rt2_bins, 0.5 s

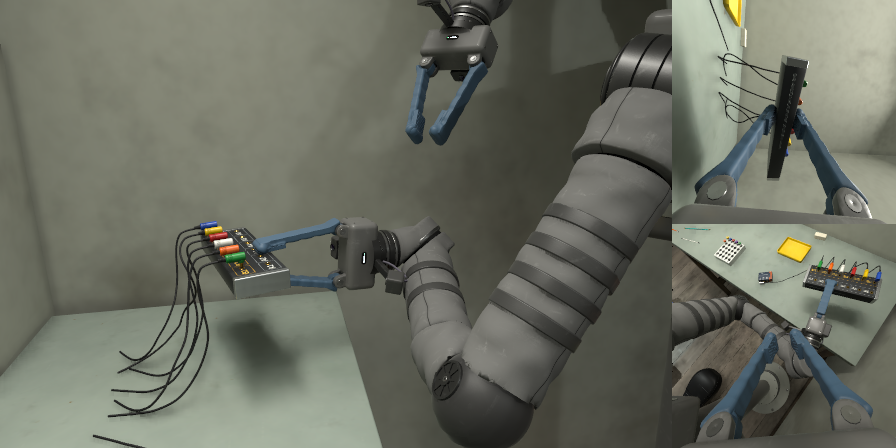R 328 271 315, -9 64 -76, 99 14 0, 20. L 451 474 155, 36 93 10, -4 -9 100, 24. Camera -161 899 417, 71 -65 -28, -69 -73 -5

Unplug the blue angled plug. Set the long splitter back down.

0 128 128 128 128 128 128 214 111 72 82 128 128 141 255
